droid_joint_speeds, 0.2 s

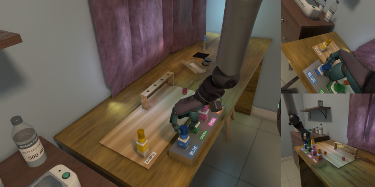R joints -35 44 -18 135 -16 -36 21, 401 135 117, 0 0 -100, 93 37 0, 16, tips 15 33 124, 24 64 125, 6 62 125, -10 43 56, -22 42 51. Torso joints 762. Base. Camera 157 647 635, 54 -65 -54, -81 -59 -9

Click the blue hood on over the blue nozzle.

[0.01, 0.00, 0.00, 0.00, -0.01, -0.01, 0.00, 0.99, 0.000, 0.000, 0.000, 0.000, 0.000, 0.000, 0.000, 0.000, 0.000, 0.000, 0.000, 0.000, 0.000, 0.000, 0.000, 0.000, 0.000, 0.000, 0.00]
